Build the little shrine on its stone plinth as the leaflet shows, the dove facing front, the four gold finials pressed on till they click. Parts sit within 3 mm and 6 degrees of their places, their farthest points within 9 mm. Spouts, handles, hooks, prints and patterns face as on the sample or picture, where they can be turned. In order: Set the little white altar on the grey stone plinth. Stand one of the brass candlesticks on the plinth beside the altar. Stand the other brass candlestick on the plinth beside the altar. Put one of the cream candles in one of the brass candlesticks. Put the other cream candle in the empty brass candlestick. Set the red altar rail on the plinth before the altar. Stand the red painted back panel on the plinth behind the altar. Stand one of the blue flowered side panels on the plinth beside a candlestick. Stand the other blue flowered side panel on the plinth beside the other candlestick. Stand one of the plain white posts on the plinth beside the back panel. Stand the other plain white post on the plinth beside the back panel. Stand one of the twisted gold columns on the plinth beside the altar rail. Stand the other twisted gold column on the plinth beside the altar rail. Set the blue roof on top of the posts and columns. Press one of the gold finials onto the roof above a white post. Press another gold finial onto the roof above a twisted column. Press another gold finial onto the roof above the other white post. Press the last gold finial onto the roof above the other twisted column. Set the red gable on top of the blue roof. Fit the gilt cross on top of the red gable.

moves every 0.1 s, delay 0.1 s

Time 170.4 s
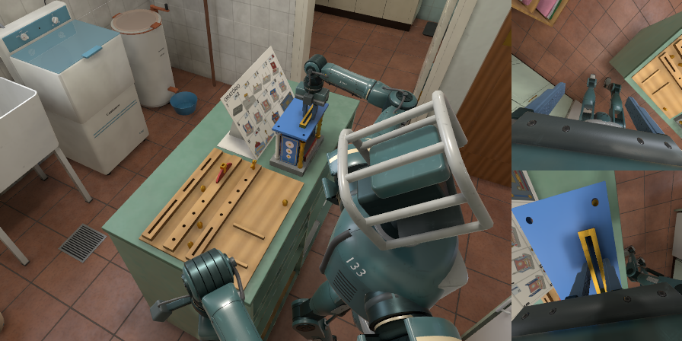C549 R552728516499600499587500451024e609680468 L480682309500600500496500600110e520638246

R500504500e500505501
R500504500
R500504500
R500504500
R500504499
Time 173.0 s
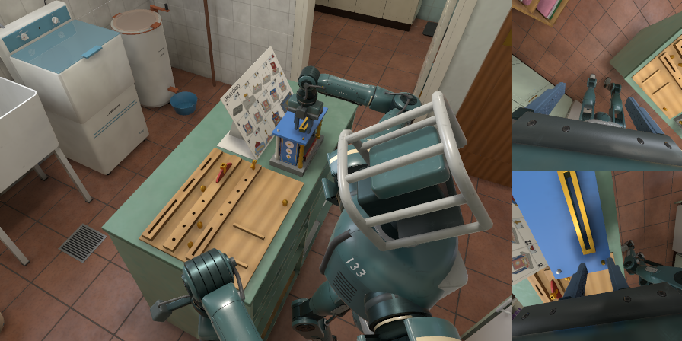C549 R542728491500600500587501451037e612680466 L480682309500600500496500600110e520638247

R483524453e496504504
R484528455500500500500e493504505 Le499501500
R486531457e490503507 Le499500499
R487534459e486502510 Le499500500
R488536461e481502512 Le500500500
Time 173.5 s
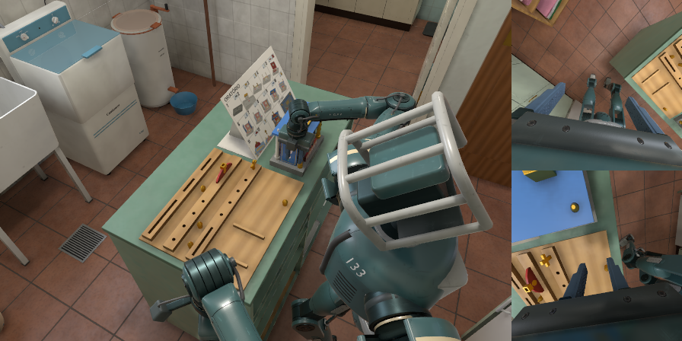C549 R533743468500600501587500451037e607682470 L480682309500600500496500600110e520639246

R489536463e477502514 Le500500500
R490535467e473502515 Le500500500
R492530474
R494524481
R497518488
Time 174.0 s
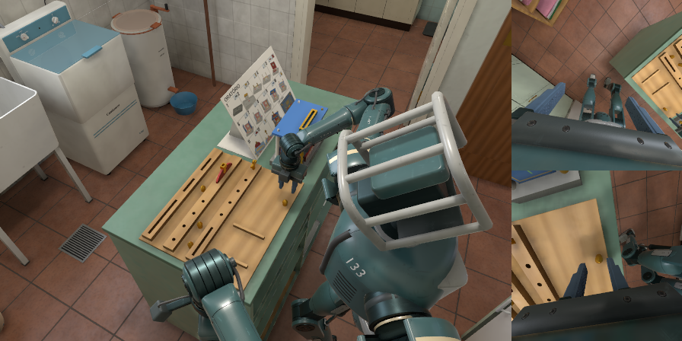C549 R527760453500600501587500451037e594682477 L480682309500600500496500600110e520639246

R499513494
R499509498
R499506499
hold
R500502500
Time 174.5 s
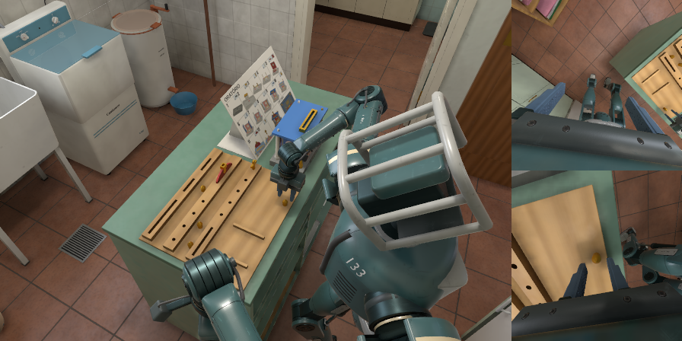C549 R527765451500600501587501451037e591682479 L480682309500600500496500600110e520639246

hold
hold
hold
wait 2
R500505500
R499511500499500500500
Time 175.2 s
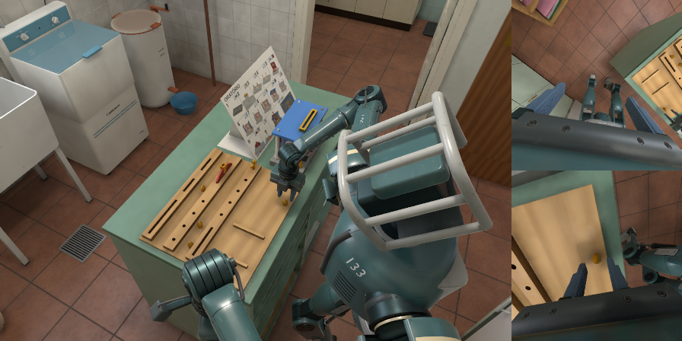C549 R527766451500600501587501451037e590682479 L480682309500600500496500600110e520639246

R499516500e492503502
R499517500
R500515500
R501512499
R501507500
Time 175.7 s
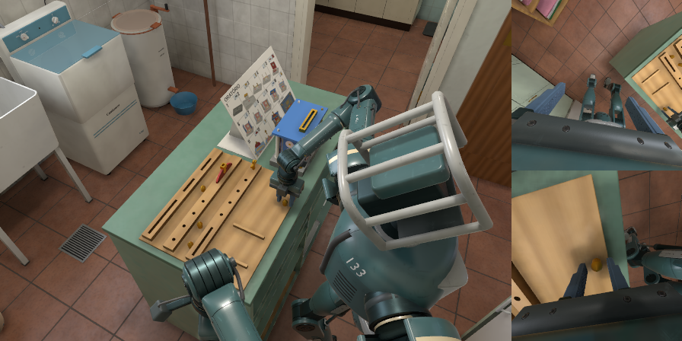C549 R527774451500600500587500451037e585683480 L480682309500600500496500600110e520639246

R500502500
hold
R500500499500500500472
R500500500
hold
